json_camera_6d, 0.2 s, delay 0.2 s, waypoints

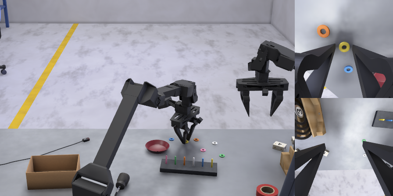R 347 44 1397, 1 92 39, -100 1 0, 66. L 135 147 1620, 0 92 40, -54 33 -77, 30. Camera 782, 0 -92 -39
{"right": {"position": [0.347, 0.044, 1.397], "rotation": [0.003, 0.388, -0.922, -1.000, 0.014, 0.002], "gripper": 0.066}, "left": {"position": [0.135, 0.147, 1.620], "rotation": [0.841, 0.216, -0.495, -0.540, 0.331, -0.773], "gripper": 0.030}}

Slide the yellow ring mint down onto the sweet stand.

{"right": {"position": [0.347, 0.044, 1.397], "rotation": [0.003, 0.389, -0.921, -1.000, 0.013, 0.002], "gripper": 0.066}, "left": {"position": [0.136, 0.148, 1.619], "rotation": [0.841, 0.217, -0.496, -0.542, 0.329, -0.774], "gripper": 0.019}}
